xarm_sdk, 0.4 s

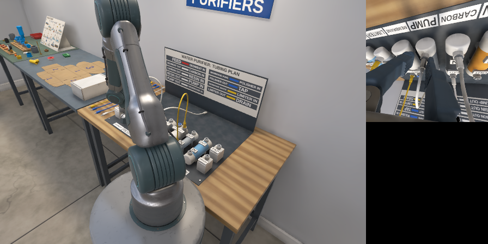R 212 437 89, 54 -8 -84, 20 98 3, 30. Base. Camera -139 -369 727, 46 68 -57, 84 -53 4
arm.set_servo_cartesian([211.9, 437.4, 88.6, 177.8, 32.8, 167.0])
arm.set_gripper_position(284)
base.move(0.0, 0.0, 0.0)

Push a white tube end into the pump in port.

arm.set_servo_cartesian([195.5, 446.6, 105.5, 177.8, 32.8, 167.0])
